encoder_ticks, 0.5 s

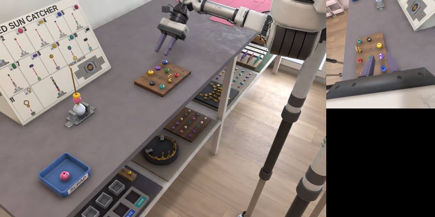R joints 102 67 -83 84 -66 88 -83, 605 -341 86, 34 67 -67, 89 -45 0, 34. Torso joints 663. Camera 448 711 696, 10 -75 -65, -99 -16 3
3211,2808,1101,3001,1298,3047,1107,34,663

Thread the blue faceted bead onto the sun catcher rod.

3214,2796,1090,2960,1287,3057,1061,34,663
